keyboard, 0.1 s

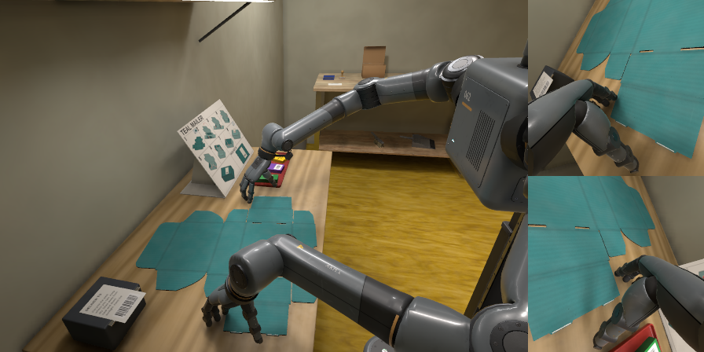R -37 599 952, 13 98 18, -86 20 -48, 96, tips 17 -13 122, 29 106 123, 6 108 124, -18 107 121. L -83 597 411, 9 97 -20, 74 -20 -64, 96, tips 17 13 122, 29 -106 123, 6 -107 125, -18 -107 121. Base. Camera 1506, -2 49 87, 100 4 0

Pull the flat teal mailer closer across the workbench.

R> d9 L> d6
